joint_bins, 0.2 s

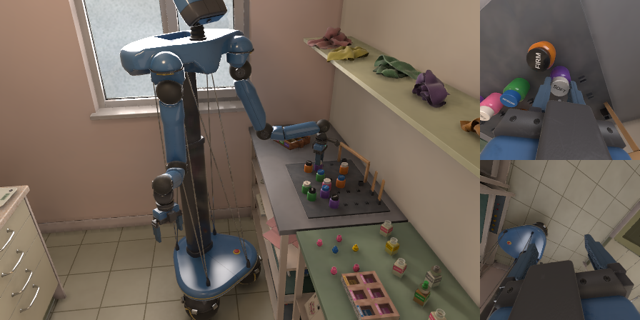R joints 45 1 116 0 -113 -45, 336 -470 992, 5 -5 -100, 0 -100 5, 94. L joints 44 14 87 0 -102 148, 402 522 927, 0 0 -100, -20 98 0, 35. Torso joints 800. Base. Camera 1309 -1026 1947, -61 61 -50, 71 70 -2

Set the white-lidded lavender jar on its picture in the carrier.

128 128 128 128 128 128 255 128 128 134 128 122 128 0 128 128 128 128
